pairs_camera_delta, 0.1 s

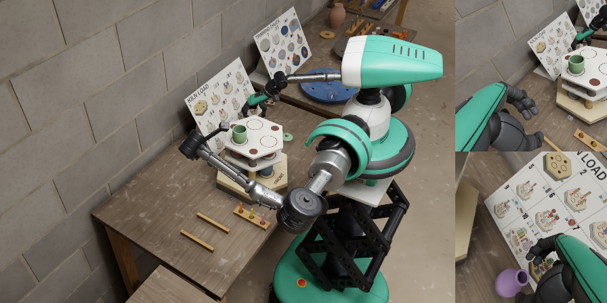R 125 -160 1940, 1 73 68, -100 -4 6, 52, tips 15 13 124, 24 80 126, 6 80 125, -10 41 66, -21 39 60. L -63 24 1342, 33 59 74, 43 60 -67, 25, tips 15 -27 125, 24 -67 125, 7 -67 125, -10 -40 66, -21 -40 59. Base. Camera 1322, -1 -73 -68

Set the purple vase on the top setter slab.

R: position x=+0 y=+13 z=+11 rotation rx=+0.0 ry=-0.1 rz=+0.1 grip=-9 thumb thumb_x=+0 thumb_y=+5 thumb_z=+0 index index_x=+0 index_y=-5 index_z=+0 middle middle_x=+0 middle_y=-5 middle_z=+0 ring ring_x=-1 ring_y=+0 ring_z=+0 little little_x=+0 little_y=+0 little_z=+0 | L: position x=+0 y=+0 z=+0 grip=-1 thumb thumb_x=+0 thumb_y=+0 thumb_z=+0 index index_x=+0 index_y=-1 index_z=+0 middle middle_x=+0 middle_y=-1 middle_z=+0 ring ring_x=+0 ring_y=+0 ring_z=+0 little little_x=+0 little_y=+0 little_z=-1 | base forward=+0 left=+0 turn_left=+0.0
